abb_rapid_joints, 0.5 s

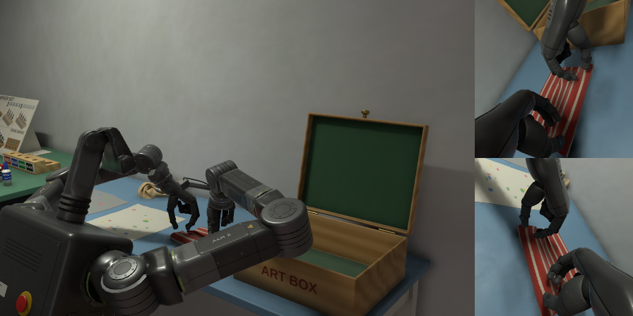R joints -45 141 87 109 95 -64 31, 545 -58 57, -9 0 -100, 74 67 -7, 20, tips 15 29 125, 24 65 125, 6 64 126, -10 40 66, -22 39 60. L joints 118 40 -72 109 -93 78 -150, 549 73 57, -9 0 -100, -74 67 7, 21, tips 15 -29 125, 23 -65 125, 6 -65 125, -10 -41 66, -21 -39 59. Torso joints 53. Base. Camera -420 -942 615, 75 62 -25, 63 -77 -1
T_ROB_R: MoveAbsJ [-45.2,140.7,87.2,108.9,95.3,-64.2,31.4], vmax, fine, tool0;
T_ROB_R: g_MoveTo 19.9;
T_ROB_R: Set_thumb [15.1,29.4,124.6];
T_ROB_R: Set_index [23.6,64.5,124.9];
T_ROB_R: Set_middle [6.4,64.2,125.5];
T_ROB_R: Set_ring [-9.9,40.0,66.3];
T_ROB_R: Set_little [-21.5,39.0,59.9];
T_ROB_L: MoveAbsJ [118.3,39.9,-72.1,108.9,-92.8,77.8,-150.3], vmax, fine, tool0;
T_ROB_L: g_MoveTo 20.7;
T_ROB_L: Set_thumb [14.6,-28.9,124.7];
T_ROB_L: Set_index [23.3,-64.5,125.1];
T_ROB_L: Set_middle [6.2,-64.7,125.4];
T_ROB_L: Set_ring [-9.9,-40.6,65.8];
T_ROB_L: Set_little [-21.2,-38.7,59.4];
Set_torso [53.1];
Set_base [0.0,0.0,0.0];

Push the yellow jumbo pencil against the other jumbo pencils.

T_ROB_R: MoveAbsJ [-47.2,141.8,86.1,106.2,92.5,-61.9,29.7], vmax, fine, tool0;
T_ROB_R: Set_thumb [15.2,28.7,124.5];
T_ROB_R: Set_index [23.6,64.6,124.8];
T_ROB_R: Set_middle [6.4,64.1,125.6];
T_ROB_R: Set_ring [-9.9,40.0,66.4];
T_ROB_R: Set_little [-21.3,39.1,60.0];
T_ROB_L: MoveAbsJ [116.5,39.1,-73.1,106.6,-95.8,75.5,-152.5], vmax, fine, tool0;
T_ROB_L: Set_thumb [14.6,-29.0,124.7];
T_ROB_L: Set_index [23.3,-64.6,125.1];
T_ROB_L: Set_middle [6.3,-64.9,125.2];
T_ROB_L: Set_ring [-9.9,-40.6,66.0];
T_ROB_L: Set_little [-20.9,-38.7,59.4];
Set_base [0.0,0.1,0.0];
